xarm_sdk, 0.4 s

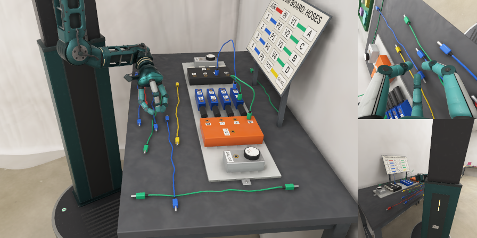R 250 170 55, 64 -10 -76, -73 22 -65, 24, tips 0 -20 152, 17 10 152, -18 10 152. Base. Camera 1133 -269 647, -72 43 -54, 52 86 0
arm.set_servo_cartesian([250.2, 169.6, 54.7, -139.7, 4.1, -103.6])
arm.set_gripper_position(140)
arm.move_thumb(0.0, -20.5, 152.4)
arm.move_index(17.4, 10.0, 152.1)
arm.move_middle(-18.0, 10.4, 152.3)
base.move(0.0, 0.0, 0.0)

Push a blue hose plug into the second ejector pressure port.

arm.set_servo_cartesian([248.4, 159.3, 49.6, -133.9, 0.4, -103.2])
arm.set_gripper_position(139)
arm.move_thumb(0.0, -20.1, 152.3)
arm.move_index(17.8, 9.8, 152.2)
arm.move_middle(-18.2, 9.9, 152.4)
base.move(-0.1, 0.0, 0.0)
